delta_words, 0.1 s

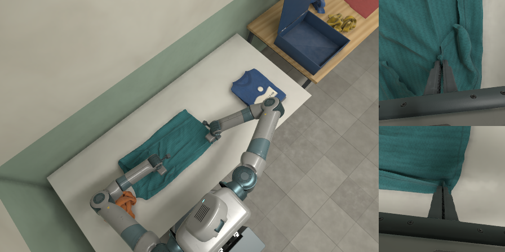R 154 1595 485, 0 100 0, 74 0 67, 2. L -204 1588 276, 0 100 0, 67 0 -74, 6. Base. Camera 2425, -1 94 35, 100 1 0

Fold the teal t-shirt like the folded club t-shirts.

R left 7 up 14 away 9 close 2 L left 9 up 20 away 1 tipaway 0 close 1 B500500500
